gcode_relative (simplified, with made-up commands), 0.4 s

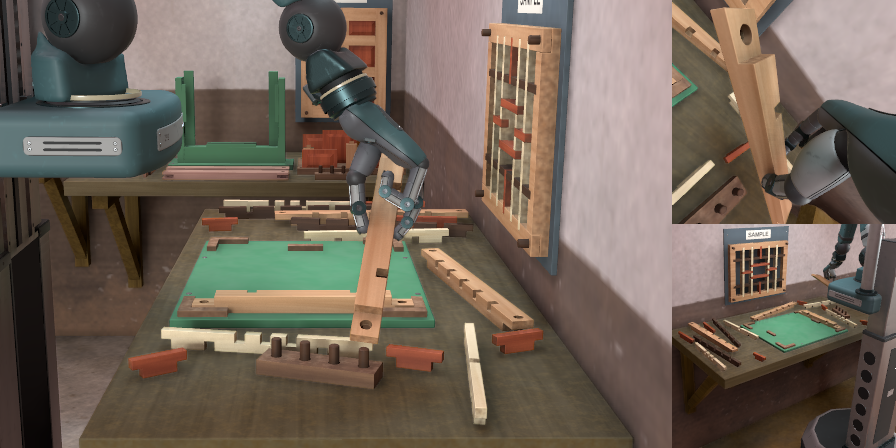R 415 -149 170, -16 -19 -97, 99 -8 -15, 14, tips 15 27 124, 16 66 125, 7 45 63. Base. Camera 336 -1197 413, 2 97 -22, 100 -2 1

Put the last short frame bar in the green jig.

G91 G1 X-17.9 Y105.1 Z18.3 A12.7 B13.5 C-14.8 S0.0
